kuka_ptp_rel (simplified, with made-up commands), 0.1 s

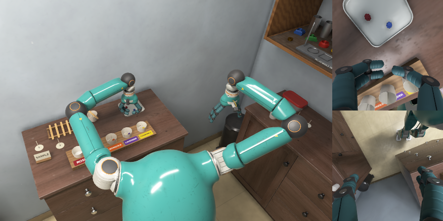R joints 55 132 -3 120 -40 98 126, 283 -336 210, 0 0 -100, 0 100 0, 126, tips 0 -75 146, 12 74 147, -12 74 147. L joints 116 53 -76 88 -76 94 -47, 524 108 64, -1 0 -100, -32 -95 0, 15, tips 0 17 129, 12 -15 130, -12 -15 130. Torso joints 431. Base. Camera -545 149 1099, 71 -16 -69, -19 -98 4

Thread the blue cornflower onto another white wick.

R: PTP_REL {A1 0.07, A2 0.00, A3 -0.04, A4 0.02, A5 0.01, A6 0.01, A7 0.01}
L: PTP_REL {A1 -0.05, A2 -3.05, A3 -0.87, A4 -5.46, A5 -0.60, A6 -0.63, A7 6.01}
L: GRIP(14.6)
